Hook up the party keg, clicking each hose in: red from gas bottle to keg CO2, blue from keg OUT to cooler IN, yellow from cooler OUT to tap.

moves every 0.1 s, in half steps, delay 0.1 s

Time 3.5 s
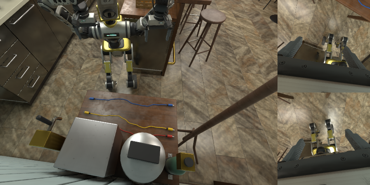C559 R431623418500600500400500491110e373592453 L528620410500600500400500491110e543598472

hold
R497502499500502500500 L508514509499498498500
R495508498498504501500 L519536524497492499500
R492512497496508502500 L533560540497486497500
R488516497494512502500 L545582555496482495500
R484520494493512503500 L551594563493480494500
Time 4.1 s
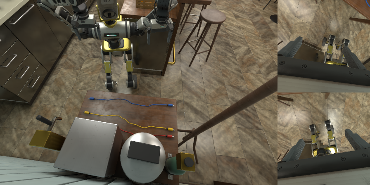C559 R430625417499600498400499496110e371592454 L533630416502600498401502483110e551601479

R484522494493512503500 L553598569493480494500
R484522494495514504500e482510494 L553600569495478493500e562580574
R482522493495516504500e482512493 L554602564495476493500e547580575
R484520494494514502500 L542586552495480493500e537578556
R490512498494508502500 L526558535498486494500
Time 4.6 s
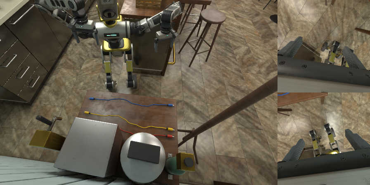C559 R425631416495600493401496509110e367594454 L548657434509599492407505463110e569622500

R492510497496506502500 L518538523498490496500
R492510497498506501500 L519534518498490496500
R495508498498506501500 L518534521498490496500e515562504
R495508498496506502500e493508494 L517534519498492496500e507542517
R489514496494508502500e487510490 L519544520498488494500e492500547
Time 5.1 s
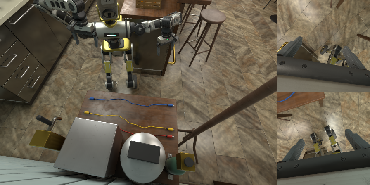C559 R423634415494599490401495516110e365594455 L553668440513599491412507454110e576641504

R482522493494514502500e484510494 L525562522495478493500e475466574
R480526493493516503500e485508500 L531576526492472492500
R475534491492522506500e482510499 L520574502490466491500
R466544486488530507500e477516492 L501560461488456488500
R468540486487526506500e478516494 L489540444490458487500
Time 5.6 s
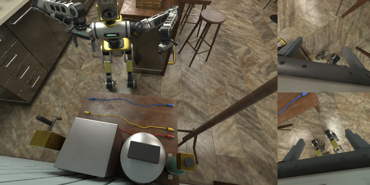C559 R417641413487598484406493532110e361597454 L559686443523597488427509432110e571637518

R482522493493514503500e488508498 L488516457492476492500
R494508501496506502500e497504499 L492500475495490498500
R496506500498504501500e498502496 L491496480497494499500
R495506498e498504496 L490496481499494498500
R496504500498504501500e498504496 L490496481499492498500e504550453
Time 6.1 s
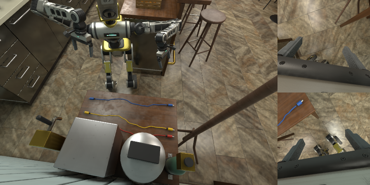C559 R413647411483597481410493543110e357599453 L556689433530595488441509420110e578651499

R496504500 L491496480497494499500e500526459
R495506498498504501500e498500501 L491494478497494497500e499508461
R495508498498504501500e498504496 L491496478499494498500e498500466
R497506499499504503500e498506494 L491494478499494498500e497496468
R496506500498504501500e498504494 L490496481499494498500e496494471
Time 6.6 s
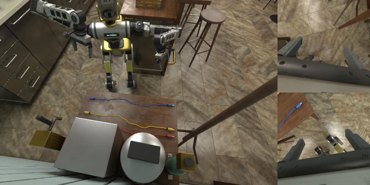C559 R412648411481596479412493546110e356600452 L553688427533594489447509416110e578658488

R495506498498504501500e497504497 L487494475497494499500e497488467
R492510497496506502500e501502497 L480488458497490497500e491478447
R489514496496508502500 L474480444496486495500e483470429
R489514496496508502500 L473480442496486495500e478466429
R490510498496508502500 L477484451496488495500e481472445
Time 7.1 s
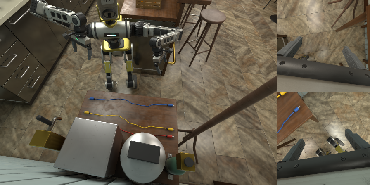C559 R410651410479595478415493552110e355601451 L548684416537593490455508411110e575654475

R495506498498506501500 L484490468497492497500e484478463
L492496486e494492485
hold
hold
hold
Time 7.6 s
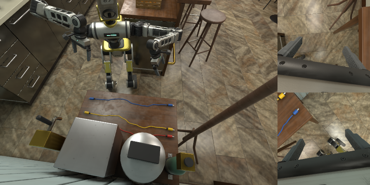C559 R409652410477595478417493555110e355602452 L545682410539592490460507409110e572649466

B500500503
B500500514
B500500529
L503500501 B500500543
B500500554
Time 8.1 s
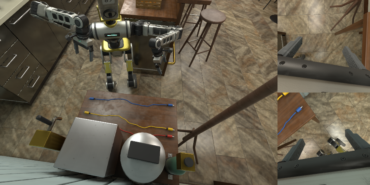C559 R414652408479595476413493549110e357602448 L550682416539592493466507406110e574649472

R502500499 L501500502 B500500562
L501500502 B500500568
B500500571
B500500570
B500500566
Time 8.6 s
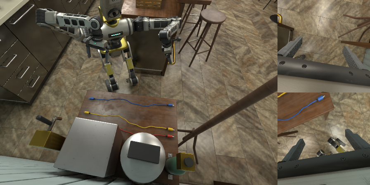C559 R439652402485595472404493526110e373602428 L569682445540592503490507401110e577649503

B500500558
B500500548
B500500535
R498500501 L499500498 B500500521
B501500507
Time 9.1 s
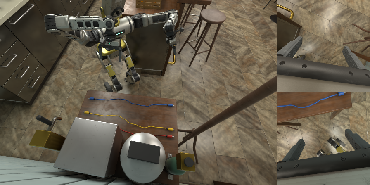C559 R458652403491595470401493508110e390601414 L577682469539592510509507401110e574649530

R497500499 L498500496 B507500500
B517500499
B528500500
B539500500
B547500500
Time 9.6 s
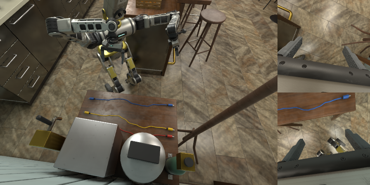C559 R463652396491595469401493507110e395602408 L582682462539592510509507401110e578649525

B554500501
B559500501
B563500500
B565500500
B565500500
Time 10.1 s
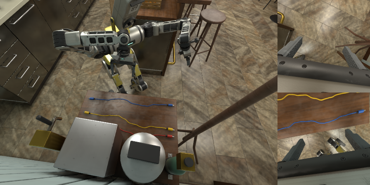C559 R481652369491595470401493507110e412602382 L600682435539592510509507401110e595649500

B564500501
B560500501
B555500500
B548500500
B540500500
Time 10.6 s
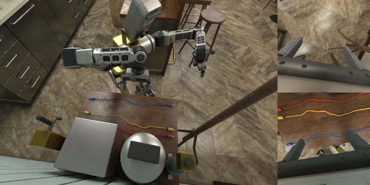C559 R500652341491595470401493507110e431602354 L619682408538592510509507401110e614649472

B531500500
B521500500
B511500500
B503500497
B499500488
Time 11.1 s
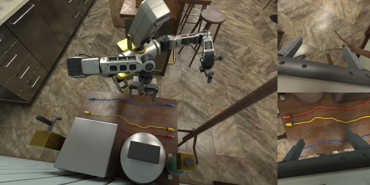C559 R507652330491595470401493507110e440602341 L626683397538592510509507401110e622649459

B499500475
B500500462
L499500498 B501500452
R498500501 L499500498 B501500443
B500500435
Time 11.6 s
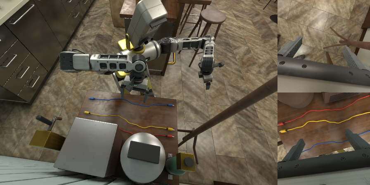C559 R494652330487595471402493520110e430602348 L620682380539592505496507400110e625649445

R498500501 B500500430
L500500500500502500500 B500500427
L499500498 B500500425
B500500426
B500500429
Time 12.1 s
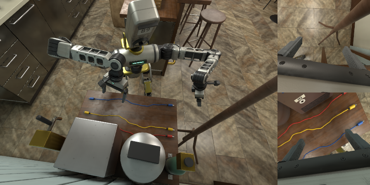C559 R466652335480595476412493546110e410602369 L602682348539592494468507406110e624649410

R500500500 B500500434
B500500441
L501500502 B500500450
B500500460
R502500499 L503500501 B500500472
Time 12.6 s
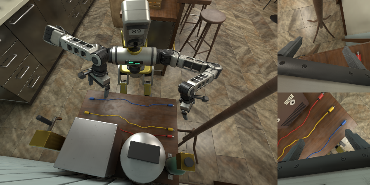C559 R445652344475595481424493565110e398602391 L580682326537592485447507415110e616649380

B500500484
L503500501500498500500
R502500499
hold
hold
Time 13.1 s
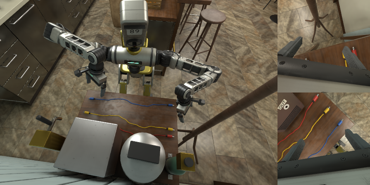C559 R442652346474595482427493568110e396602396 L576682323536592484445507417110e613649373

hold
R485518489498502501492 L489504489500498500460
R465538478496506502500 L477506477499496498460e483484477
R438556468495514504500e464540487 L468504466497492497460e473468468
R420564465492522506500e455552487 L462498462495488498469e465462463
R407570466491526508500e455548496 L459496459495486498500e457460460
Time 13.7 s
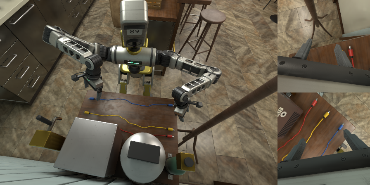C559 R435660342471594481431493572102e392606395 L572683318538591484448507415062e609646368

R403572467489528509500e455554497 L459494461494486496500e453456461
R400572471487528510500e454562500 L461496465494486496500e453460466
R405570471487528510500e458564498 L463502464495486498500e451468467
R433562450489526509500e485548474 L455510452494482496500e435468460
R467554427491522508500 L450518439493478494500e420478451
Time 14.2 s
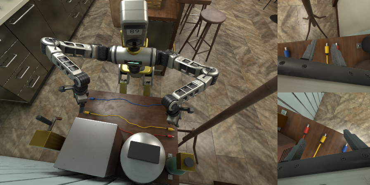C559 R408679333459589481453497588102e379623394 L561683308543589486460504408040e596635358

R502546423493514505500e534512433 L453532442494480496500
R527540436e534522433 L465546454494484496500
R528538460e523526451 L480550474495490498500
R516536480e512516473 L491542489
R507520495e504508489 L497524497
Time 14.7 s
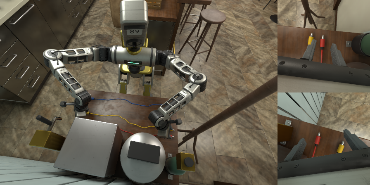C559 R407693317453587482463499593102e386629379 L550692295549587489476501403040e579636347

R502506499 L500508500
R500500500500500500500
hold
R500502500
R500518500 L509508501
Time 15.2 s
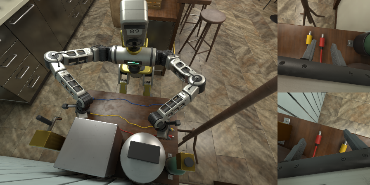C559 R408695316453587482463500593102e386630377 L550695295549587488476500403040e579637347

R500536500 L515518500
R500544500 L513536499
R500540500 L506546499
R500530500 L503542501
R500520500 L500532500
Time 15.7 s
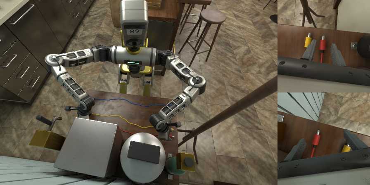C559 R408704316453587482463500593102e386634375 L553702294549587488476500403040e580640346

R500514500 L500520500
R500508500500500500460 L500512500500500500460
R500504500500500500460 L500506500
R500502500500500500460
R498500501500500500460
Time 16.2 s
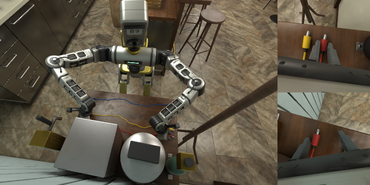C559 R408707316453587482463500593062e386635374 L553708294549587488476500403017e580643346

R500500500500500500460
R501502502500500500477
R501498502 L500496500
R502474504499498498500 L500472500500502500500
R507444506496494495500 L499442503499506503500
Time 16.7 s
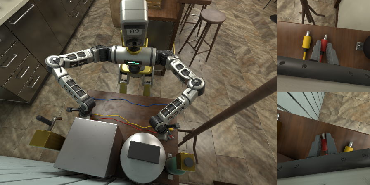C559 R408707316453587482463500593016e386635374 L553707295549587488476500403016e580643346

R521416519490484487500 L496414506496514506500
R534402533482476479500 L496400511494524507500
R553406547477468471500 L496404515494532507500
R571418550475462467500 L494416516493538509500
R593426539475460467500 L495428513492542512500
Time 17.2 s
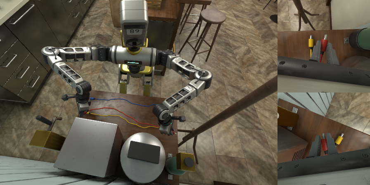C559 R416686323472589463449518584016e377631390 L552685297541588477459495409016e587633352

R609430525476462469500 L498434510492544512500
R616434502480468474500 L499442503492542512500
R618438482484476478500e534456464 L499450498491540510500e535496537
R620444466488480483500e552446448 L501458493493538509500
R620446460487482486500 L503462492493536509500
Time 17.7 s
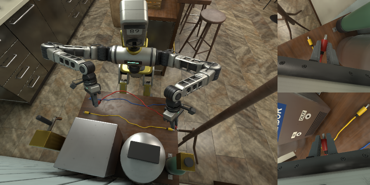C559 R445666327509581442435549558016e377628394 L551668299518589458428482433016e599630363

R620450455487482484500 L504466489494534511500
R620454455488482483500 L503470488493534509500
R621456453488482483500e568476445 L503472486493536509500
R620458451486480482500e568482449 L502474484493538509500
R621460448483478481500e567494448 L502474484493538509500
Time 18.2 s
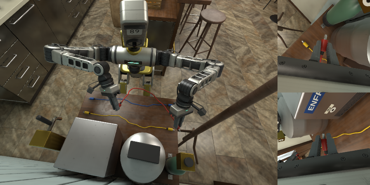C559 R478653315531572437434563540016e394618377 L552658296493586450412471462016e606633369

R617462443483478481500e570504446 L500474480492538512500
R614466436486480482500e575512446 L500474474492538512500
R608468432487482484500e576518450 L499474468493536509500
R589470429487486486500e573522458 L497476462494530507500
R567474432491488489500e564524466 L495478459495522504500
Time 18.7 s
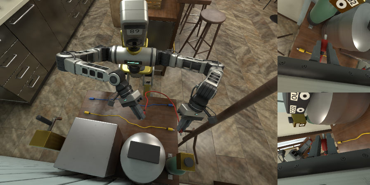C559 R510642299553557437440577518016e415619363 L552651289467581452408460497016e607636370

R543480443494492492500 L496482460497514503500
R524486455496496495500 L497488467497508503500
R511492474 L498494481
L499498494
hold
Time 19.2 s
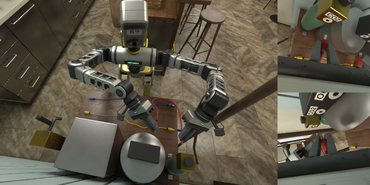C559 R521637286561550438444582510016e427624357 L551647280458578454410457510016e602636364

hold
hold
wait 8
R494502487500498500500 L500500496502500499500
R492504475 L502500488
R489504470502498499500 L501500482
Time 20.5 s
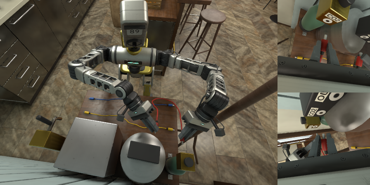C559 R521637285561550438443582510016e427624356 L551647280458579454410458510016e601635363

R490502472502496499500 L501500482
R490502472 L500500480
R492502471 L499500478
R495500474 L499500478
R495500478 L498500479500500500500
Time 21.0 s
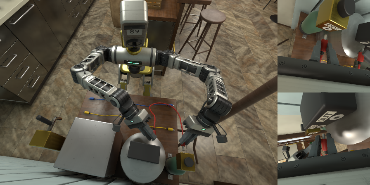C559 R518638277563550440443582510016e429629354 L551647274458579455410458510016e598635360

R496502480 L496502476
R494502481 L496502471498498501500
R495504483500502500500 L498504470496496500500
R495504483 L497506468494496501500
R494506481 L497508467494496501500
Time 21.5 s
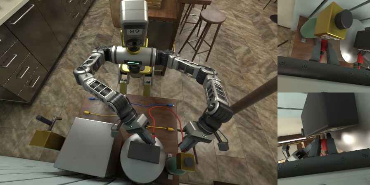C559 R517639273563550441443582510016e432631353 L550647269458579454410458509016e592634356

R493508479 L498508464494496501500
R494508476 L498510470494496501500
R491508473500506500500
R487506464497508499500 L500506480498498501500
R479504457496510500500 L500504489502500499500
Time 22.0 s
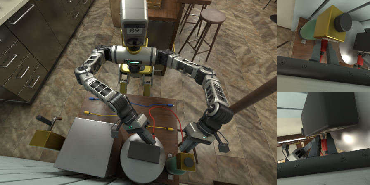C559 R517639273563551441443582510016e433631352 L550647267458578454410458509016e591634355

R474504450494512501500 L499504492502500499500
R469504444492514501500 L499506492
R464504446 L499506492500500500500
R461504456
R469502474496508502500 L500504496
